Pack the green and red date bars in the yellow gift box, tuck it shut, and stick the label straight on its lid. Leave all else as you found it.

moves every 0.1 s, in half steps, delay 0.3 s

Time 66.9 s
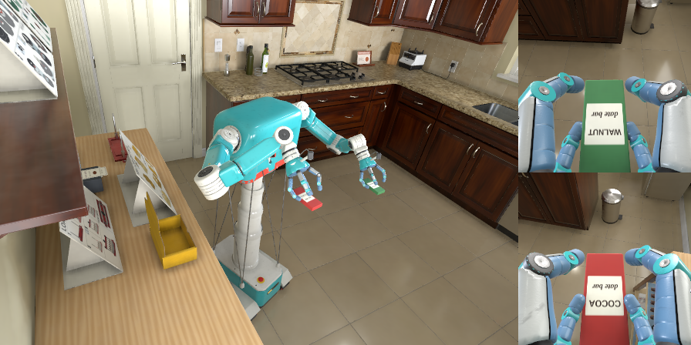C534 R558669477550562440418556488063t500464623i536500623m500540623r460500623e474667478 L656716570541562433463444426063t500537623i537500623m500460623r460500623e630720668

B535536449
R505504489 L505502489 B543534428
R495498497500502500500 B546533419
R495494503 L496496501 B540530426
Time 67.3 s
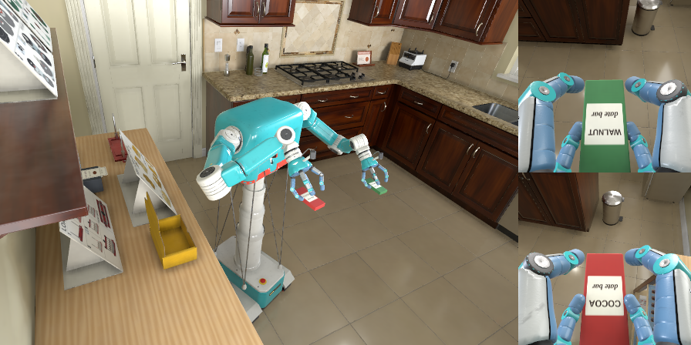C534 R561668472550562439418556489063t500464623i536500623m500540623r460500623e478667474 L661716563540561432461444427063t500537623i537500623m500460623r460500623e636720661

B529528441
R495496505 B516527457
R494494508 L494492508 B508526469
L493490509 B506524492
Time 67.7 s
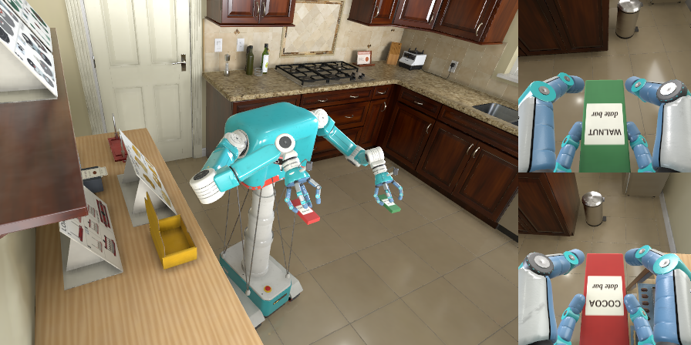C534 R554669457540562432417555501063t500464623i536500623m500540623r460500623e470667472 L665717534530562428452444432063t500537623i537500623m500460623r460500623e653720635

R504498501500498500500 B507523500
B508523497
R500498500 B509523492
B510523487
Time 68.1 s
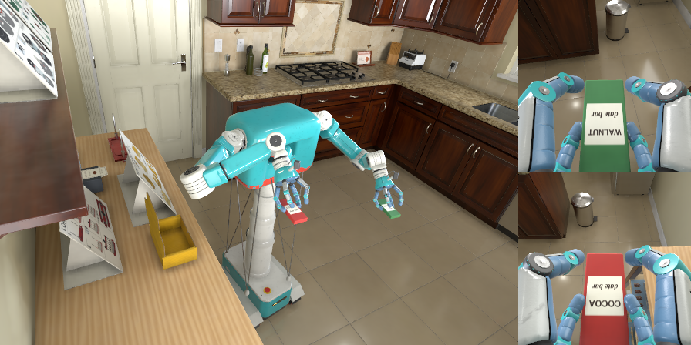C534 R547668457537561430417556505063t500464623i536500623m500540623r460500623e465667475 L662716528527562426448444435063t500537623i537500623m500460623r460500623e656720629

B510523484
R502498499 B510523480
B511523476
B512522473
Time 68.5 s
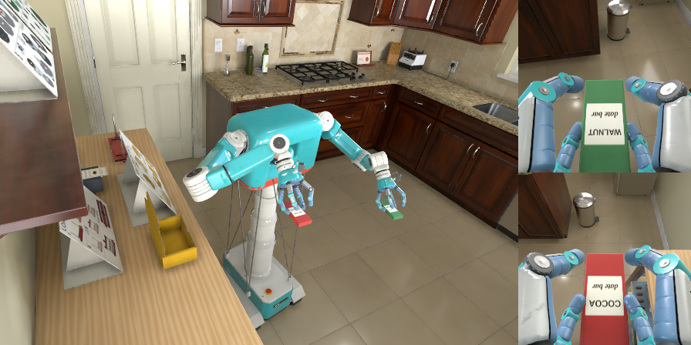C534 R549668455537561430417556505063t500464623i536500623m500540623r460500623e467667473 L663716526527562426448444435063t500537623i537500623m500460623r460500623e658720627

B513522471
R498498501 B513522468
B513521465
B513520465
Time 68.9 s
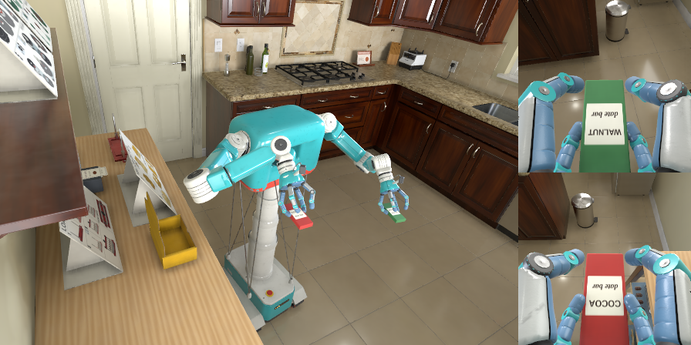C534 R549668452536561430417556506063t500464623i536500623m500540623r460500623e467667471 L665716521526562425447444436063t500537623i537500623m500460623r460500623e661720622

B513520466
B513519465
L498496501 B514518465
B513517466
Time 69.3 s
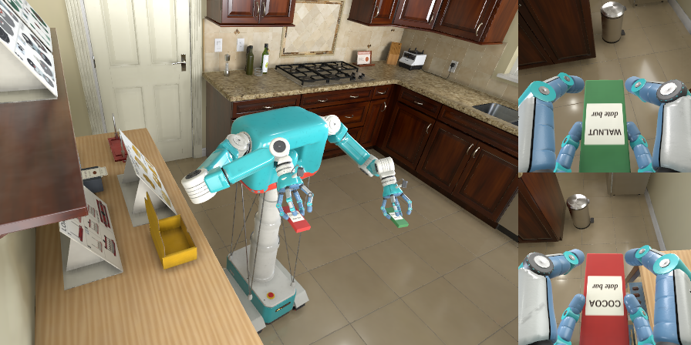C534 R546669448533562429418556509063t500464623i536500623m500540623r460500623e465667471 L665716513523562425445444438063t500537623i537500623m500460623r460500623e665720614

B512517464
B512516469
B512515469
B511515469
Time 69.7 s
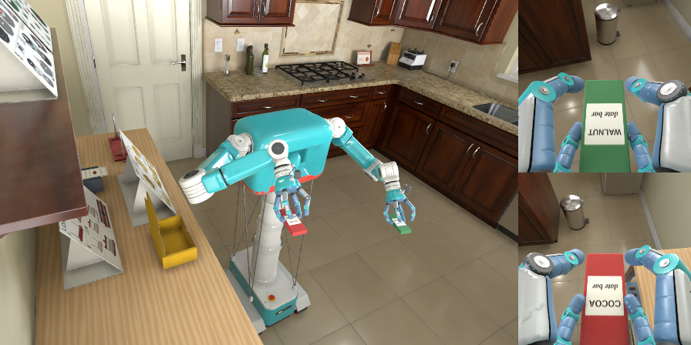C534 R543669444530562427418556513063t500464623i536500623m500540623r460500623e463667471 L664716504519562424442444441063t500537623i537500623m500460623r460500623e669720605

B510514472
B509513475
B508512477
B507512480
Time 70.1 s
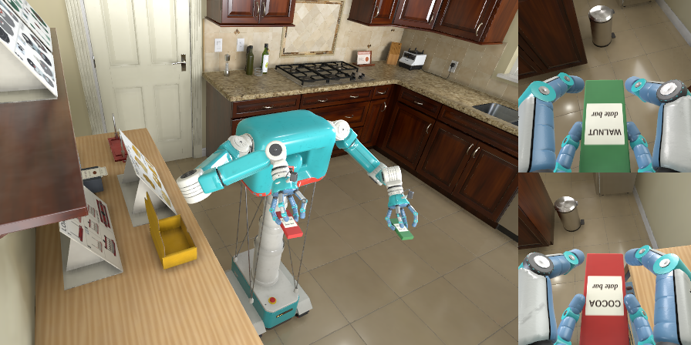C534 R539669441527562426419556517063t500464623i536500623m500540623r460500623e461667471 L663716495516562423440444443063t500537623i537500623m500460623r460500623e672720597

B506511483
B505511485
R499496503 B503510487
B502510491
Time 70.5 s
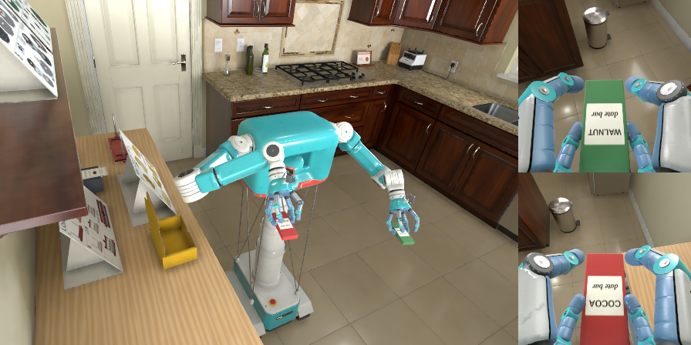C534 R536669439525562425419556519063t500464623i536500623m500540623r460500623e459667472 L662716489513562422438444445063t500537623i537500623m500460623r460500623e674720590

B502509495
hold
hold
hold
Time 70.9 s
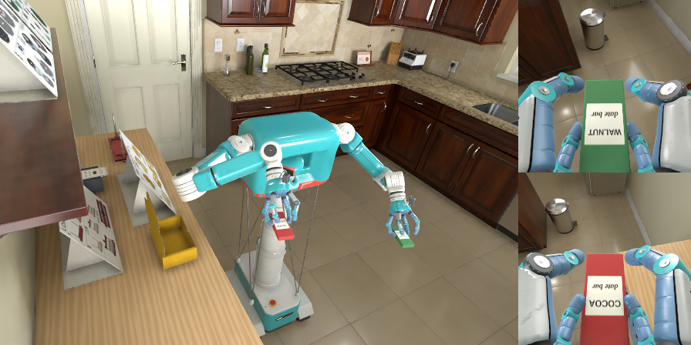C534 R534668439523561425420556521063t500464623i536500623m500540623r460500623e457667473 L660716486512562422437444446063t500537623i537500623m500460623r460500623e675720587

B501509499
hold
B501509498
B502509497
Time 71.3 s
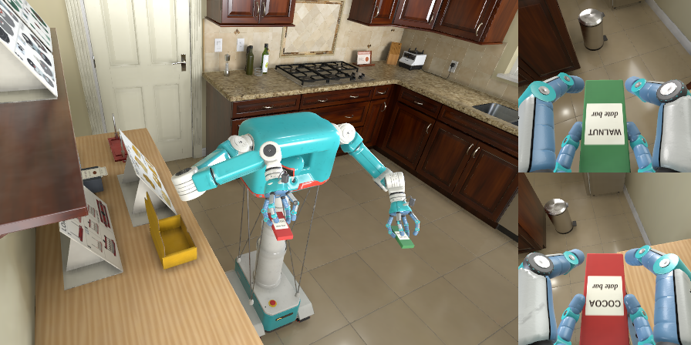C534 R533668439523561424420556521063t500464623i536500623m500540623r460500623e457667473 L660716486511561422436444447063t500537623i537500623m500460623r460500623e675720586

B502509496
B502509494
B503508494
B503508494
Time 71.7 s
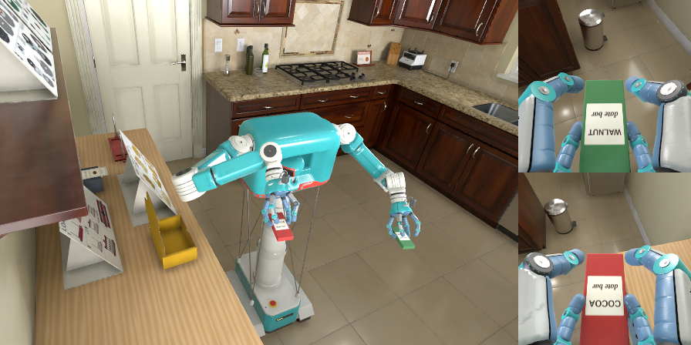C534 R533669438522562424420556522063t500464623i536500623m500540623r460500623e457667473 L660716484511562422436444447063t500537623i537500623m500460623r460500623e675720584

B503508492
B504508492
B504508492
B504508490
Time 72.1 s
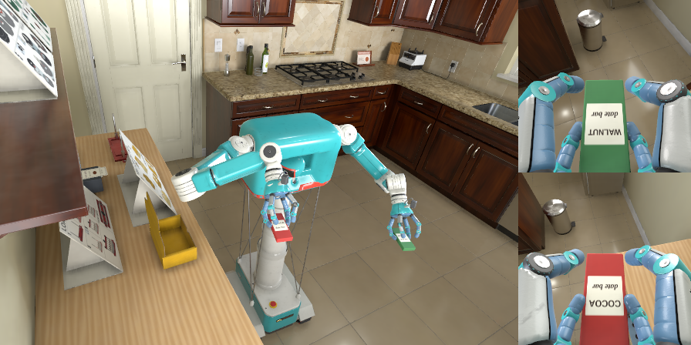C534 R533669437522562424420556522063t500464623i536500623m500540623r460500623e456667472 L660716482510562422436444448063t500537623i537500623m500460623r460500623e676720582

B504507490
B504507489
B505507489
B505507489
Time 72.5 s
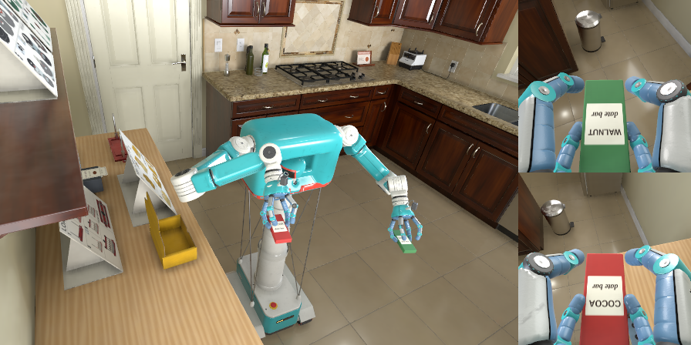C534 R532669435521562424420556524063t500464623i536500623m500540623r460500623e456667472 L660716479509562422435444448063t500537623i537500623m500460623r460500623e677720579

B505506488
B505506489
B505506488
B505505488
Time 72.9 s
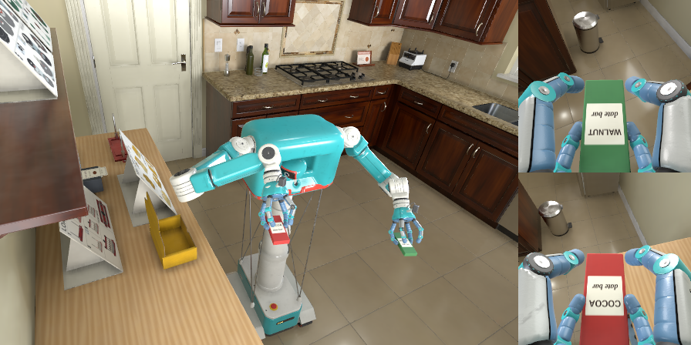C534 R530669434519562424421556525063t500464623i536500623m500540623r460500623e455667472 L659716475508562422434444449063t500537623i537500623m500460623r460500623e678720574

B505505488
B505505489
B505504488
B505504489
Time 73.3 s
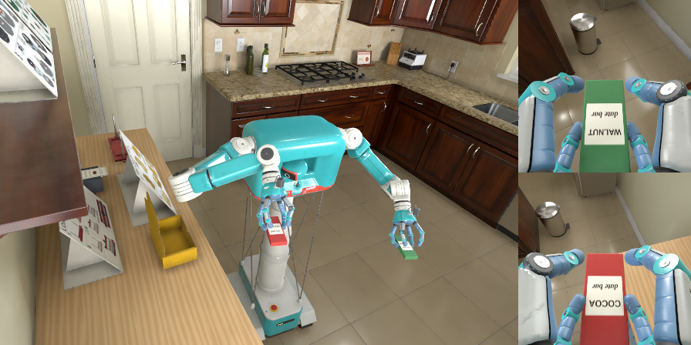C534 R529669432518562423421556527063t500464623i536500623m500540623r460500623e454667471 L658716471506562421433444451063t500537623i537500623m500460623r460500623e679720570

B505504489
B505503489
B504503489
B504503490
